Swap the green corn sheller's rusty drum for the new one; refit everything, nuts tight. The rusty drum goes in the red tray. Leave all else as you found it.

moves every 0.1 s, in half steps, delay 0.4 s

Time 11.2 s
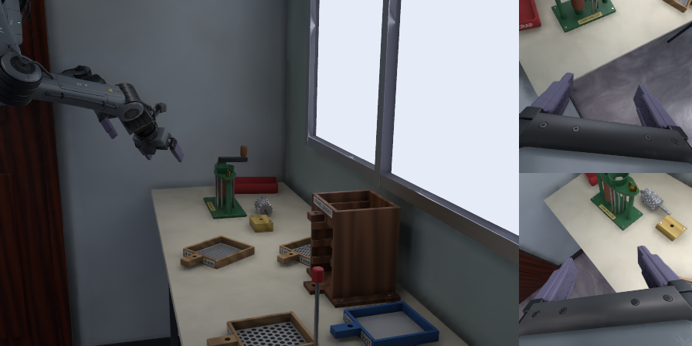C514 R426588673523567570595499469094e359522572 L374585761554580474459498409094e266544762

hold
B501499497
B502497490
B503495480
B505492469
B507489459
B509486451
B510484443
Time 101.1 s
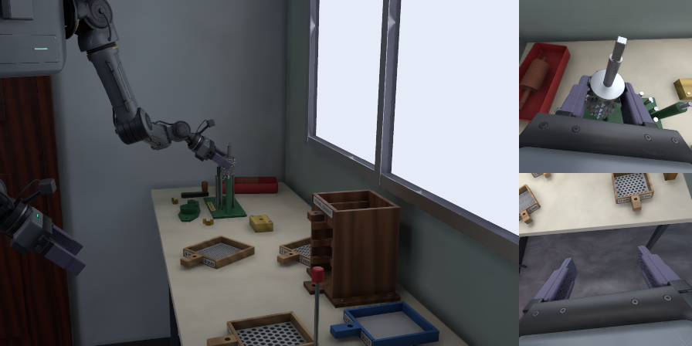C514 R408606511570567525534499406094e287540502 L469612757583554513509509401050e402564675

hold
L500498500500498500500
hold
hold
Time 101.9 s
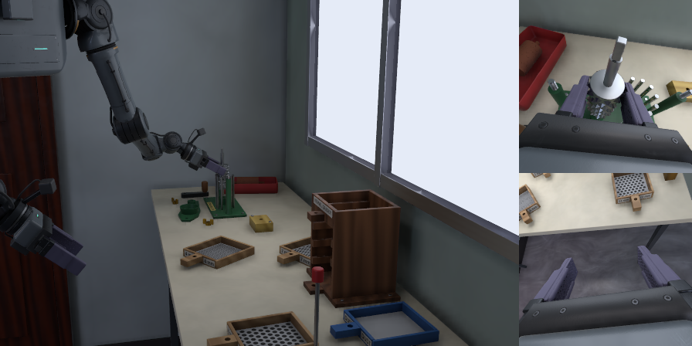C514 R408606511570567524534499406094e287540502 L466618756586550511513500401050e400564677

L500526500
L500520500e486502509
L499512502
hold
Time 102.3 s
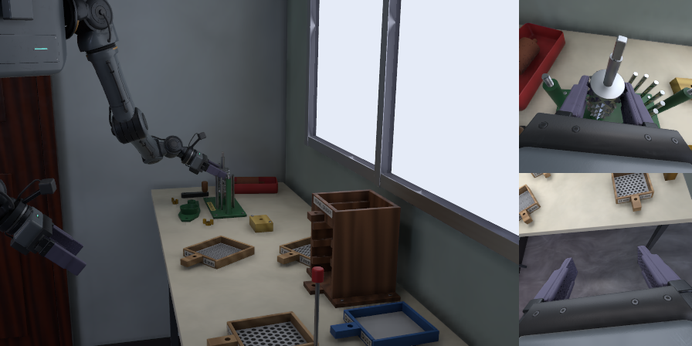C514 R408606511570567525534499406094e287540502 L466623756586550511512501401050e398564679

L500500500
hold
L500502500500500500513
hold
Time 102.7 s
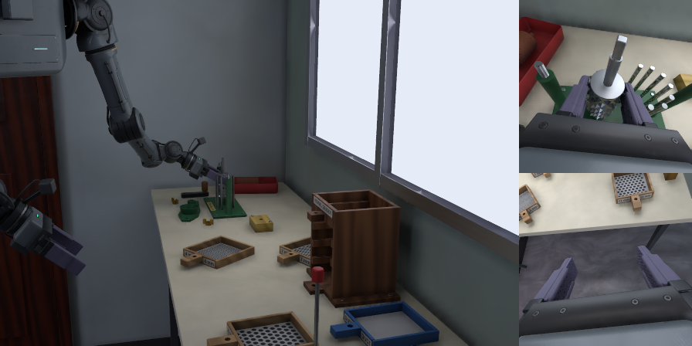C514 R408606511570567525534499406094e287540502 L466626756586550511512501401050e396564680

hold
hold
hold
hold
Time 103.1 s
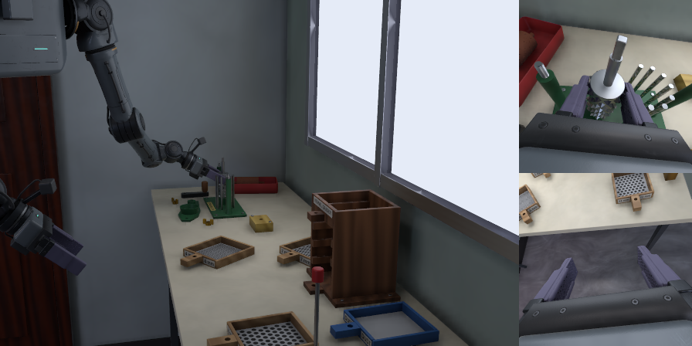C514 R408606511570567525534499406094e287540502 L466626756586550511512501401054e396564680

hold
hold
hold
hold
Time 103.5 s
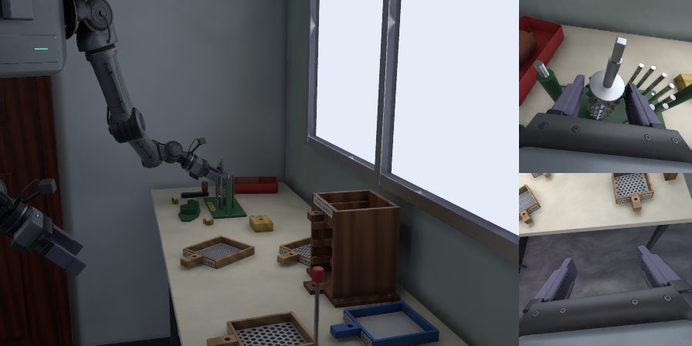C514 R408606511570567525534499406094e287540502 L466627756586550511512501401063e396564680

L487492498
L474484496500500500504
L458476494e476510482
L449472492500500503500
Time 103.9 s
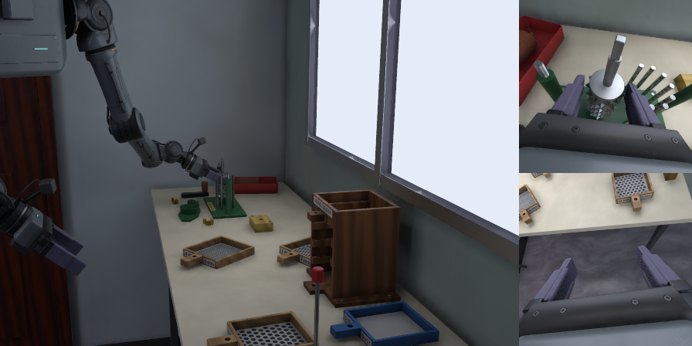C514 R408606511570567525534499406094e287540502 L466627756586550511512501401063e396564680

L451480492501500513500
L463490493501502523500
L466498492500502530500
L457506491502502534500
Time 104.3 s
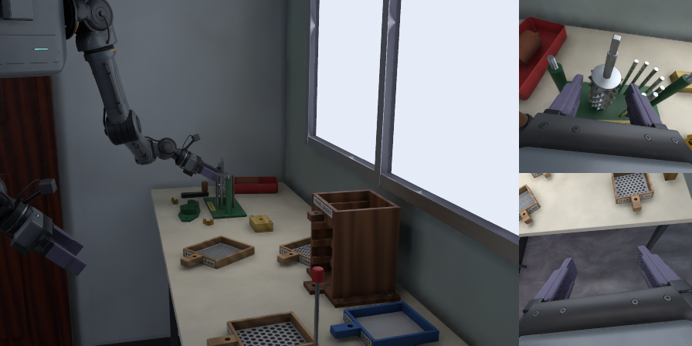C514 R408606511570567525534499406094e287541502 L458622755585551512512502401067e392566677

L450516483502504534500
L447524478501506536500
L448538472497508535500
L450550466494510532500
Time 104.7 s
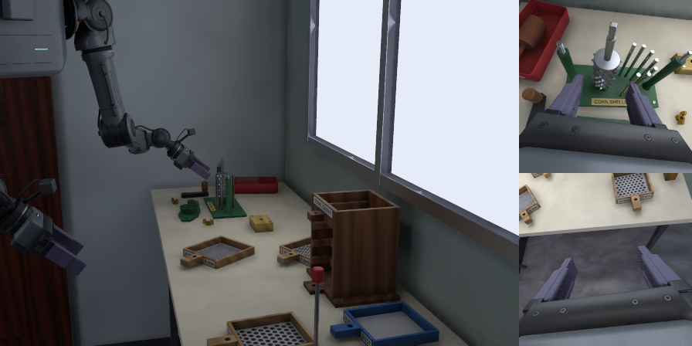C514 R408606511570567525534499406094e287541502 L449621753573567511511505401067e389567672

L456552463492510529500
L466548465489510525500
L483540475491506516500
L497528488494504508500
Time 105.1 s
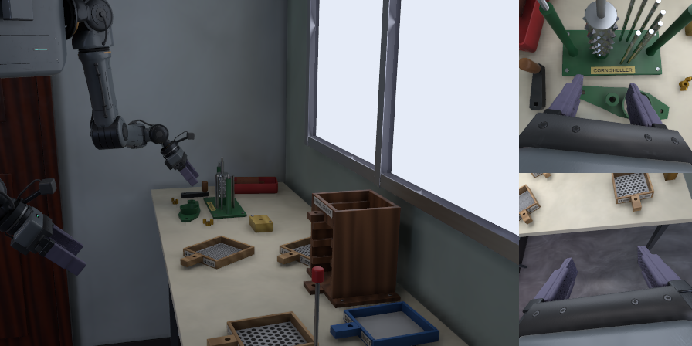C514 R408606511570567525534499406094e287541502 L437629747554584506503506400067e383568669

L502514494
hold
L500500500
hold
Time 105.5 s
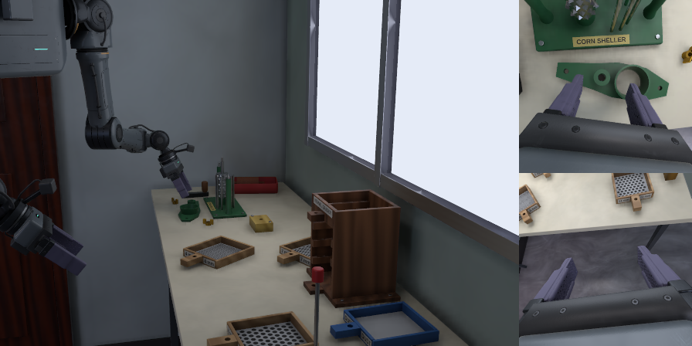C514 R408606511570567525534499406094e287541502 L433638742543590499497500400067e381568669

L500502500
L504508501
L509516501
L513528502
L516536502
L516530499
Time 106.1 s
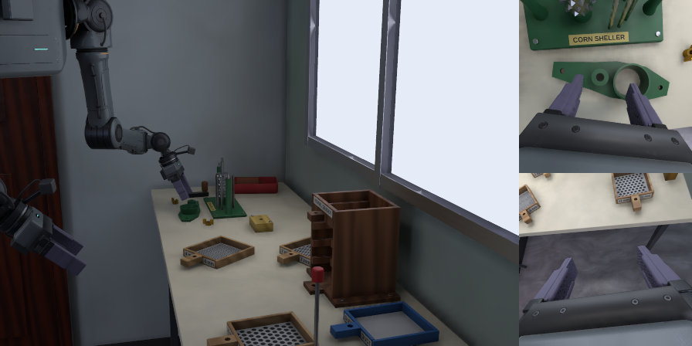C514 R408606511570567525534499406094e287541502 L433639742542591498497499400067e380568669

L510520500502500501460
L504512501502498501460
L503506500500498500460
L501502498
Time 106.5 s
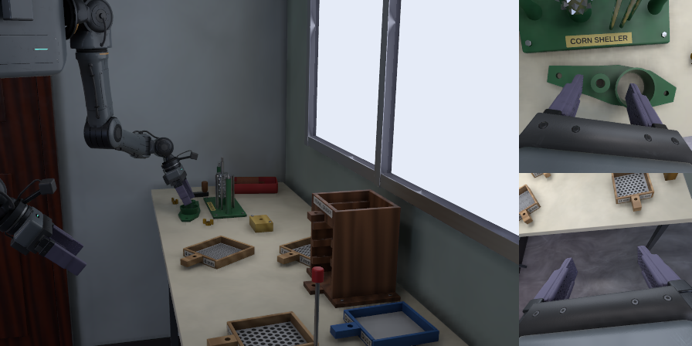C514 R408606511570567525534499406094e287541502 L436645742542591498497499400067e380568671

hold
hold
hold
L500500500500500500460
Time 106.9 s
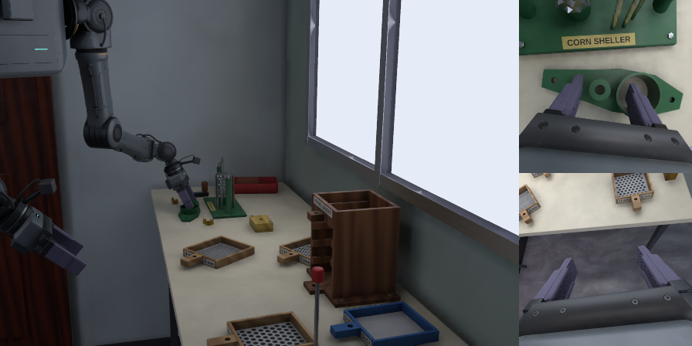C514 R408606511570567525534499406094e287541502 L437647742542591499498500400067e380568671

L500500500500500500490
L500500500500500500490
L500500500500500500490
hold
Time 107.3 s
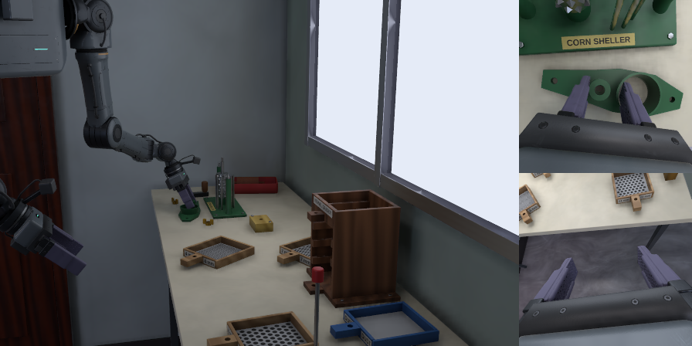C514 R408606511570567525534499406094e287541502 L437647742542591499498500400046e380568671

L502498501
L502486501
L502466501502500501500
L500440503508496503500e526502462
L502416507512492507500e541500441
L507404510517488510500e543498435
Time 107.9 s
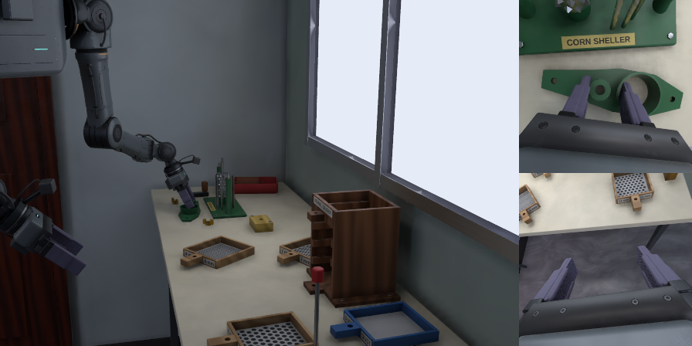C514 R408606511570567525534499406094e287541502 L437646742542591499498500400046e380568671

L509400514519488511500e529498444
L515400516517486507500e520496463
L523400519514486505500e515496483
L536404522506488502500e528496506
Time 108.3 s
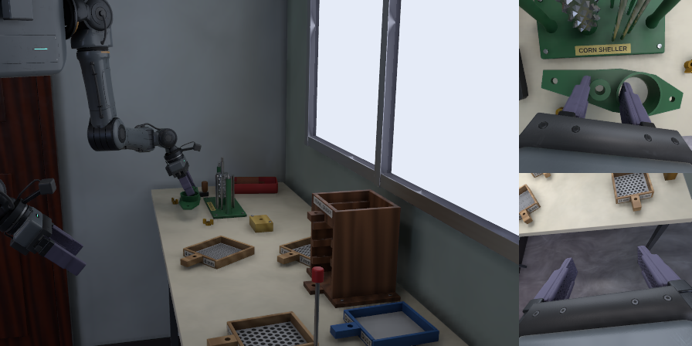C514 R408606511570567524534499406094e287540502 L438630743538592509503509400046e387568660

L548410523500488497500e551492518
L561422525491488491500e576484526
L574440524484490488500
L581468525481492486500
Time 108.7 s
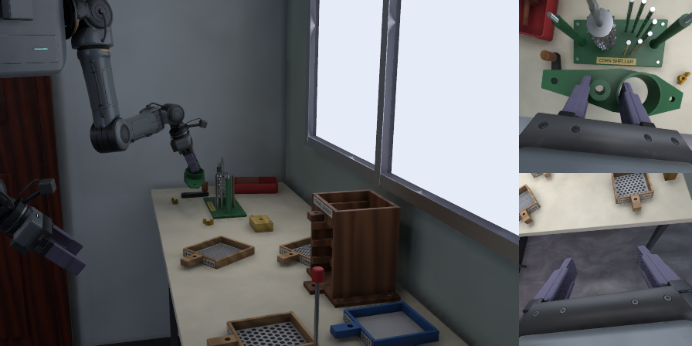C514 R408606511570567524534499406094e287540502 L442608747532592521512518402046e391567656

L578494522481492486500
L552514513487494491500
L524522505495498496500
L504518501
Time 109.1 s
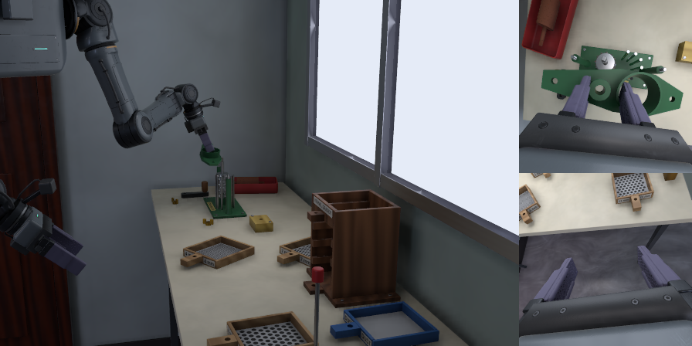C514 R408606511570567525534499406094e287540502 L458595752538591515521507402046e408563663

hold
hold
hold
L500502500497502500500
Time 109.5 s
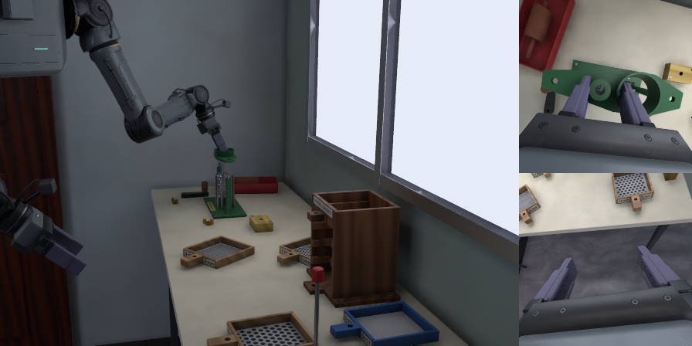C514 R408606511570567525534499406094e287540502 L465599754541591510524500403046e411561667

L502506501
L502510501
L500514500
L500516500
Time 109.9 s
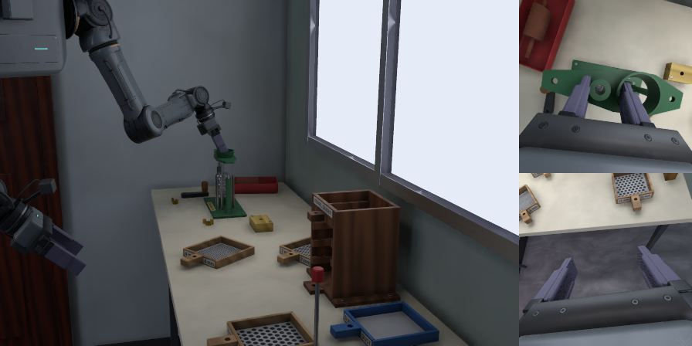C514 R408606511570567525534499406094e287540502 L465599754541591509523499403046e412561667

L500514500
hold
L499502502
hold
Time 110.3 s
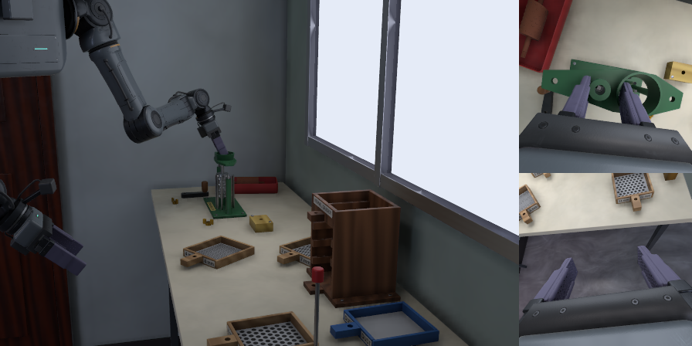C514 R408606511570567525534499406094e287540502 L466602754541591509523499403046e411562667

hold
L500502500
L500506500
L498510499
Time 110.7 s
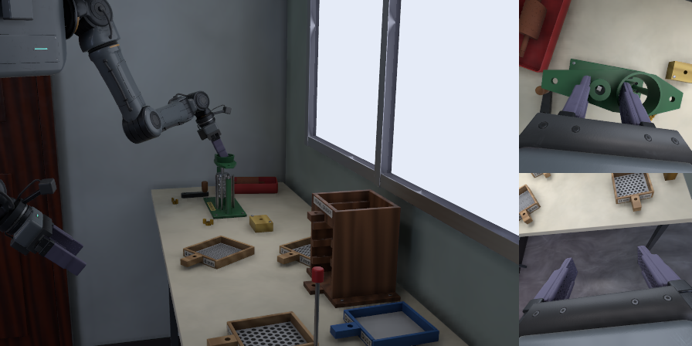C514 R408606511570567525534499406094e287540502 L465604754541591509523499403046e410562668

L498512499
L500510500
hold
hold
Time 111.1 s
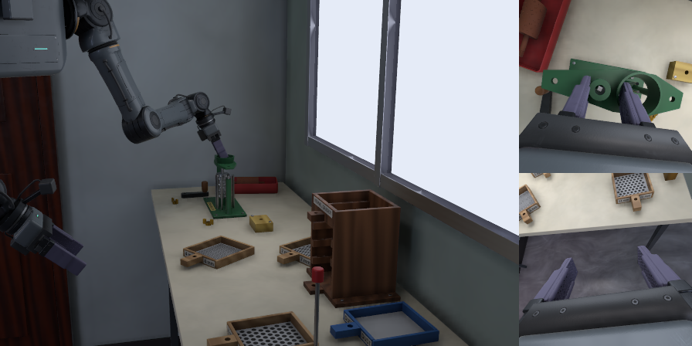C514 R408606511570567525534499406094e287540502 L465605754541591509523499403046e409562668

hold
hold
L500506500
L500514500
L500520500
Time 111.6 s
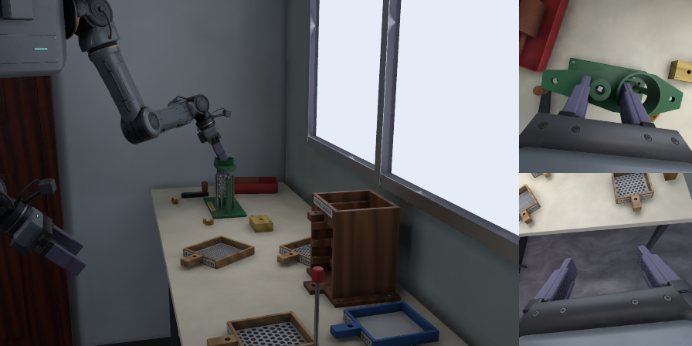C514 R408606511570567525534499406094e287540502 L465607754541591509523499403046e409562668

L500520500
L500522500
L500522500
L500514500
hold
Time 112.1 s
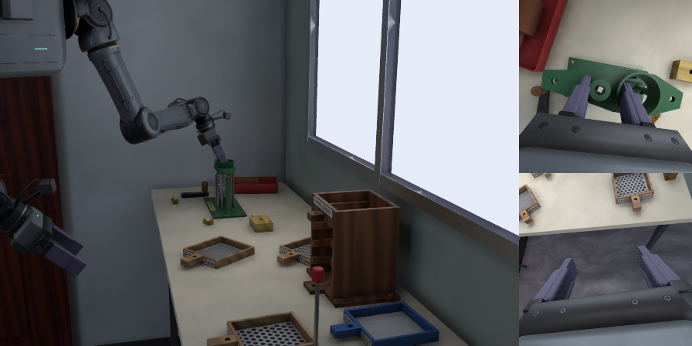C514 R408606511570567525534499406094e287540502 L465610754541591509523499403046e407563668

hold
hold
L500502500500502500521
hold
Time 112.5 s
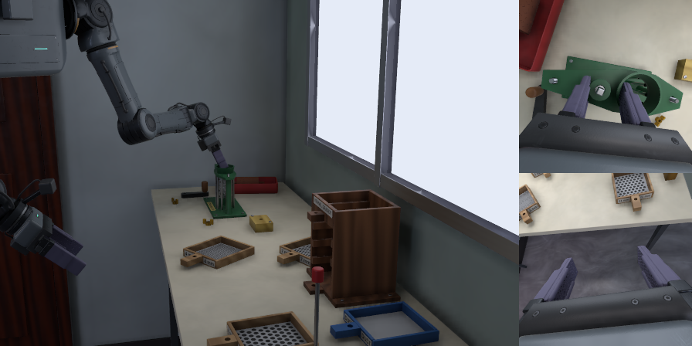C514 R408606511570567525534499406094e287540502 L465614754541591509523499403046e406563668

hold
hold
hold
hold
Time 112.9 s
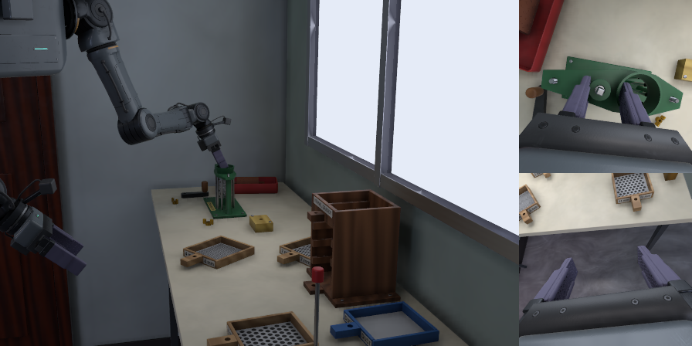C514 R408606511570567525534499406094e287540502 L465614754541591509522499403046e406563668

L502498501
hold
hold
hold
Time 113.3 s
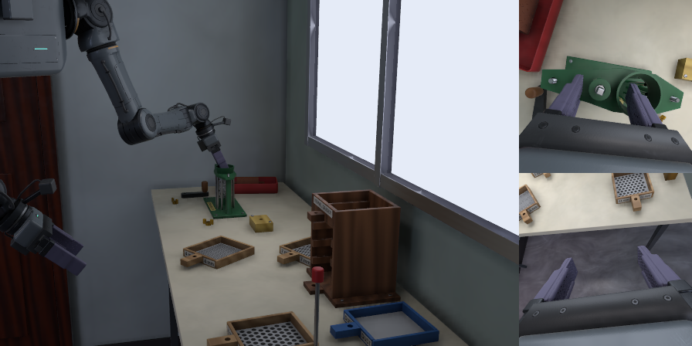C514 R408606511570567525534499406094e287540502 L465614754541591509522499402067e406563668

L492484497
L484466495500500500460
L469442488499504504460
L457428478502510511460
L453442456504518518500
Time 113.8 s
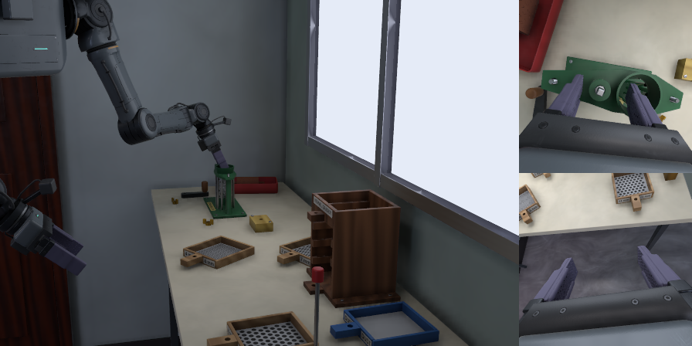C514 R408606511570567525534499406094e287540502 L465613754541591509522499402067e407563668

L455474433502524524468e488506462
L464514417501526526500
L476544411501528526500
L487564409499528524500
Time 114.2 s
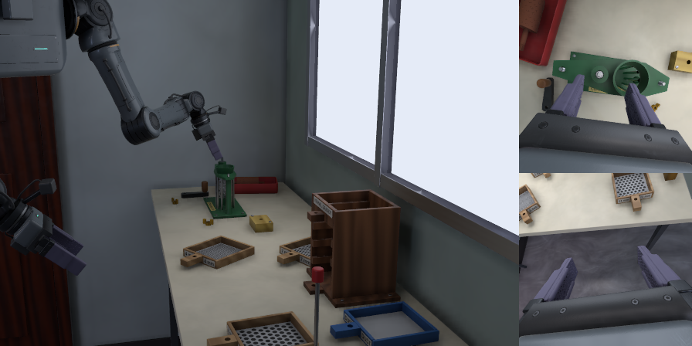C514 R408606512570567525534499406094e287540502 L458600751537593508517502402050e409563662

L495572415499526522500
L503576421499524519500
L508580424497520518500
L509582427497516515500
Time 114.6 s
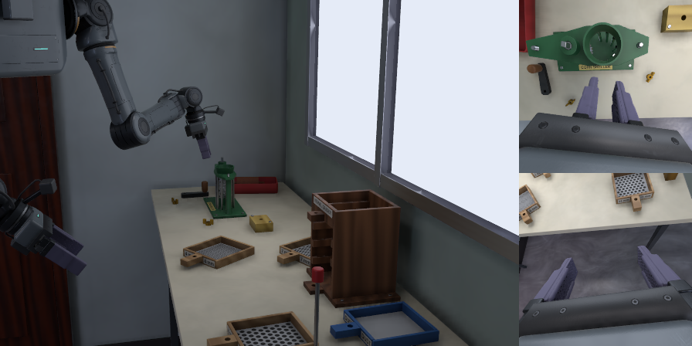C514 R408606511570567525534499406094e287540502 L451605733520598504497505400025e397566654

L512584429497514510500e443504523
L514584433498512506500e456502520
L513578442499508504500e477500518
L513556462e493500512
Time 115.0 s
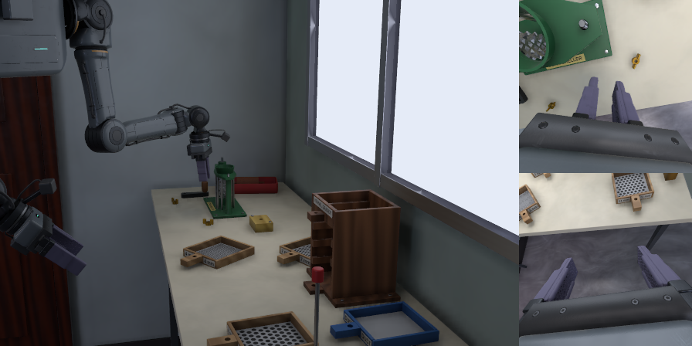C514 R408606511570567525534499406094e287540502 L452622715506600501479502402025e381569657

L509534481500502500500e499500504
L503516492
hold
hold
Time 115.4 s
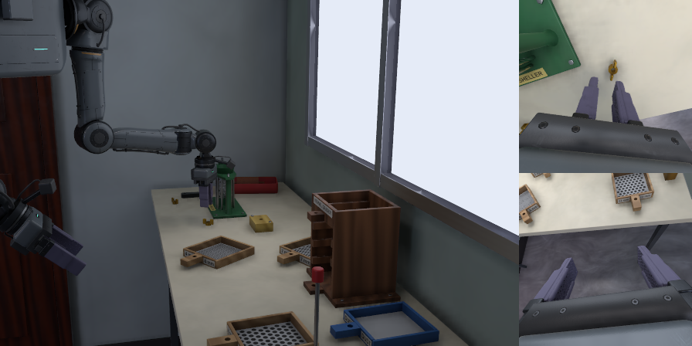C514 R408606511570567525534499406094e287540502 L454639702500600500472500404025e375569662

L500500500
L500502500
L500510500500498500500
L500520503
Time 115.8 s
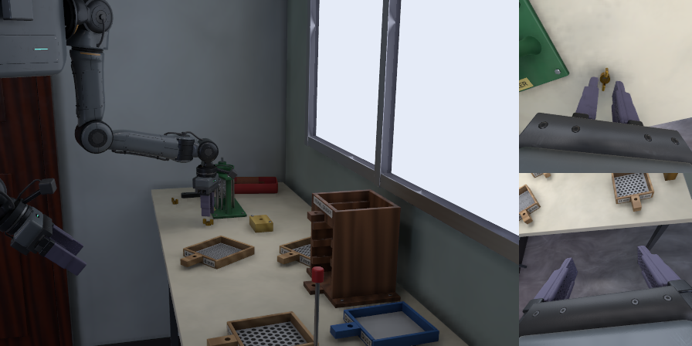C514 R408606511570567525534499406094e287540502 L455642700500600500471500404025e375569662

L500524503
L500524500500500500475
L500516500
L500508500
hold
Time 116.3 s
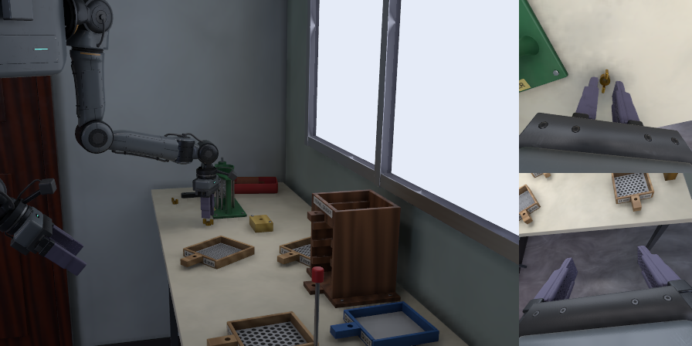C514 R408606511570567525534499406094e287540502 L455646700500600500472500404025e376569663

hold
L500500500
hold
hold
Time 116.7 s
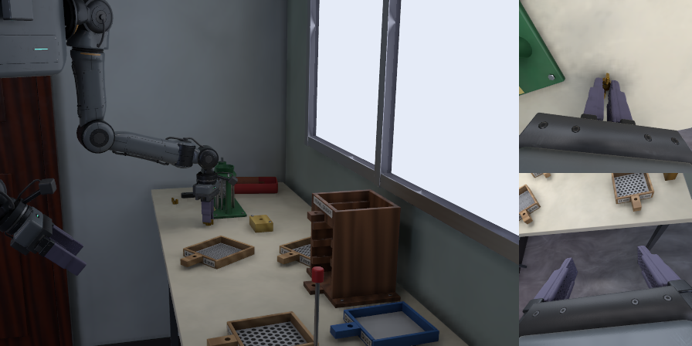C514 R408606511570567525534499406094e287540502 L455648700500600500472500404005e376569663

hold
L500486500
L503466500500498500500
L516442505500488500500
L530424510500478500500
L539414518500470500500
L542412524500466500500
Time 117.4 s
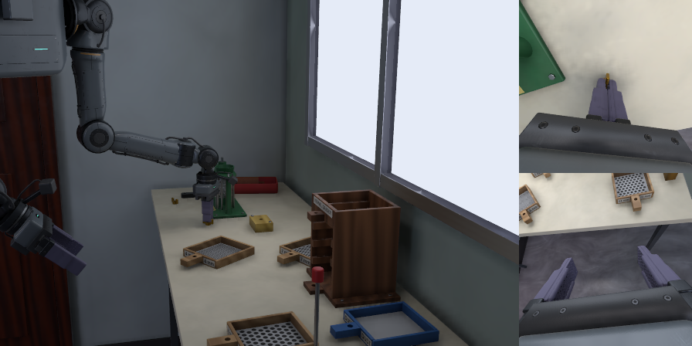C514 R408606511570567525534499406094e287540502 L455646700500600500472500404004e376569662

L542412531499466502500
L542416538499464502500
L538422553500464500500e546490546
L530432564500466500500e543488556
